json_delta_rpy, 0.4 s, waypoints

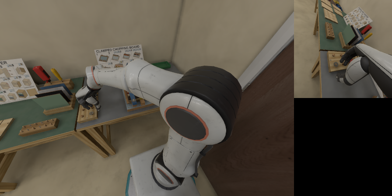R 497 330 92, 1 -1 -100, 62 79 0, 47, tips 21 32 177, 33 102 178, 9 99 178, -14 57 94, -30 55 84. Base. Head -19 47. Camera 16 131 595, 65 -23 -73, -33 -94 0

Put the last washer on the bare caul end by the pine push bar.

{"arm": {"position": {"x": 2.1, "y": 31.7, "z": -19.6}, "rotation": {"roll": 0.9, "pitch": -0.3, "yaw": 2.2}, "grip": 0.23, "thumb": {"thumb_x": 0.1, "thumb_y": 6.5, "thumb_z": -0.5}, "index": {"index_x": 0.1, "index_y": -10.0, "index_z": 0.1}, "middle": {"middle_x": 0.0, "middle_y": -7.2, "middle_z": 0.0}, "ring": {"ring_x": -0.1, "ring_y": 0.5, "ring_z": 0.2}, "little": {"little_x": 0.4, "little_y": 0.0, "little_z": -0.1}}, "base": {"forward": -0.1, "left": 0.2, "turn_left": 0.0}}
